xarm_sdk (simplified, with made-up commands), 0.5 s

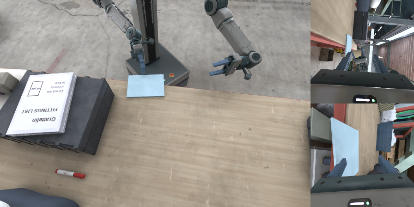R 357 -317 770, 87 -33 -37, 35 -13 93, 90. L 602 -43 801, -36 -93 0, 0 0 100, 60. Camera 868 -562 1433, -40 23 -89, 58 81 -5
right.set_servo_cartesian([356.6, -317.4, 770.3, 111.6, 0.1, 69.5])
right.set_gripper_position(693)
left.set_servo_cartesian([601.7, -43.4, 800.8, 89.9, 0.1, -21.3])
left.set_gripper_position(461)

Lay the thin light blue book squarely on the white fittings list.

right.set_servo_cartesian([311.5, -291.9, 745.1, 100.9, 0.1, 69.8])
left.set_servo_cartesian([601.8, -43.0, 800.4, 89.9, 0.1, -21.3])
